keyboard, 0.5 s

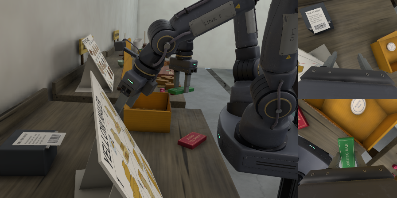R 144 276 1072, 1 100 0, -65 1 76, 45. L -58 243 713, -42 87 24, 42 -5 90, 67. Base. Camera 394, 1 29 96, 100 -5 0

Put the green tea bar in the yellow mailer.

R> a55 f3 w2 e20 x4
